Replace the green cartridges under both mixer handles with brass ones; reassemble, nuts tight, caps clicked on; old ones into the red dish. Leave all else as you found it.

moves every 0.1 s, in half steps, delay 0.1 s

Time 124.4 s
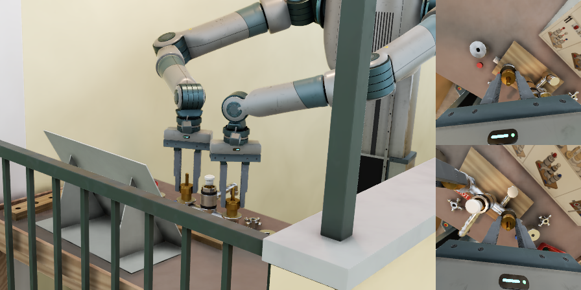C516 R484655684500600500402500518038e468566765 L516654657500600500400500492039e597562645

R502500501500590500500 L504502499500588500500
R502500501500626500500 L504502499500622500500
R502500501500636500500 L502502499500632500500
R502500501500638500500 L504502501500636500500
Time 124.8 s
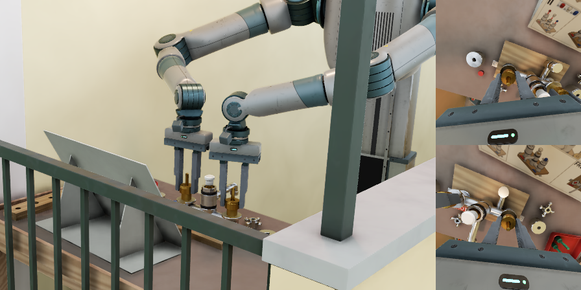C516 R484655684500600500417500555038e469568765 L516654657500600500405500531039e596561645

R502500501500640500500 L504502501500630500500
R502500501500640500500 L504502501500596500500
R502500501500640500500 L504502501500556500510
R502500501500640500500e509520502 L504502499500524500509
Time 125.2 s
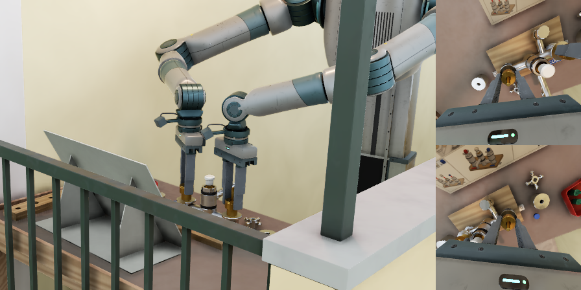C516 R485655684500600500473500596038e471572766 L516654657500600500445500583039e596559645

R502500501500640500500 L504502499500500500500
R502500501500640500500 L502496501500456500500
R502500501498640501500 L502492501500410500500
R502500501498640501500 L502494501500376500500
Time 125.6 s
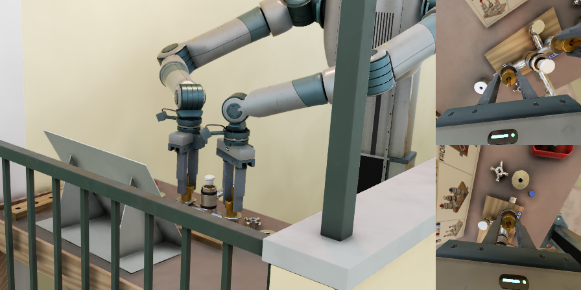C516 R485655684500600500561500580038e472576767 L516655656500600500452500588048e596559645

R502500501498638501500 L502496501500364500500
R502500501498638501500 L502498501500360500500
R502500501498640501500 L502498501500360500500
R502500501498640501500 L504498501500358500500
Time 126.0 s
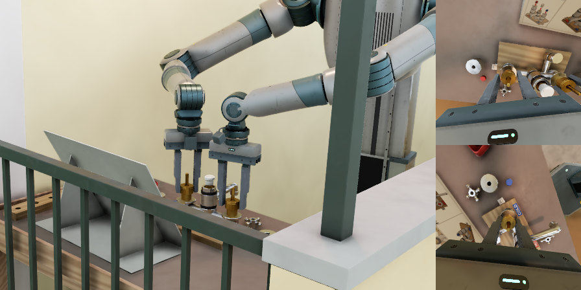C516 R484655684500600500598500521038e475580768 L516655656500600500409500541048e596560645

R502500501498640501500 L504498501500358500500e504520507
R502500501498640501500 L504496501498358501500
R502500501498640501500 L502496501498360501500
R504500501500640500500 L502498501498360501500
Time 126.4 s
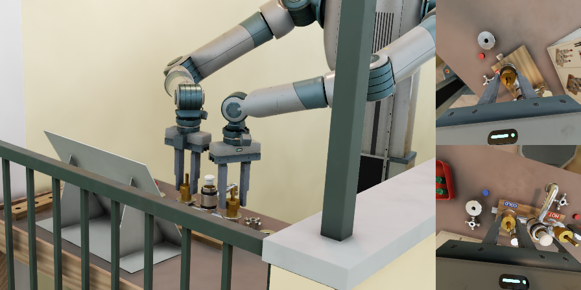C516 R484655684500600500576500434038e478586768 L516655656500600500413500450048e597563645

R504500501500640500500 L504498501500360500500
R504500501500640500500 L502498501501358502500
R504500501500638500500e540548493 L504498501501358502500
R504500501500638500500 L504498501500360500500
